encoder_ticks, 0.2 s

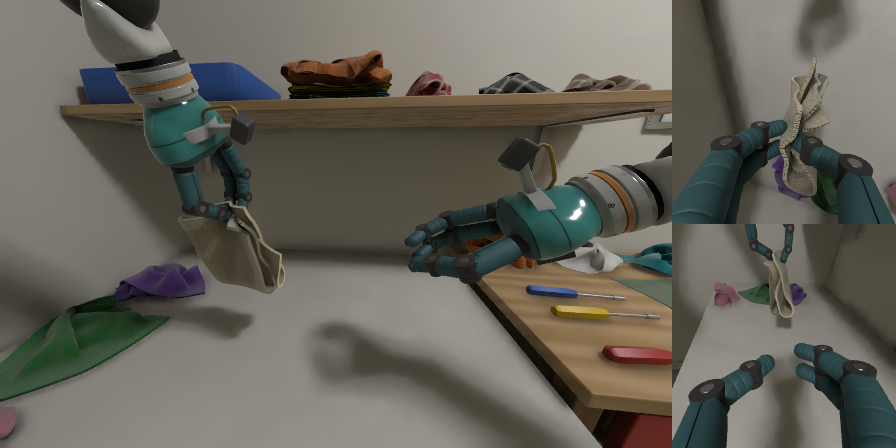R joints 38 59 -32 114 97 -43 47, 454 -86 970, 28 84 -46, 96 -24 13, 20, tips 0 -18 145, 12 18 146, -12 20 146. L joints 111 68 -102 115 78 -56 62, 514 175 1009, 46 -8 -89, -86 24 -46, 0, tips 0 13 144, 12 -5 146, -12 -5 146. Torso joints 484. Base. Head 3 17. Camera 201 5 1085, 95 5 -30, 5 -100 0
2477,2714,1679,3344,3150,1558,2580,20,0,-18,145,12,18,146,-12,20,146,3316,2820,882,3359,2932,1414,2753,0,0,13,144,12,-5,146,-12,-5,146,484,0,0,2048,2082,2244

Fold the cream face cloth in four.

2494,2709,1641,3385,3046,1612,2687,24,0,-21,146,12,20,147,-12,20,146,3315,2819,882,3359,2932,1414,2754,0,0,5,141,12,1,143,-12,1,143,484,0,0,2048,2083,2244
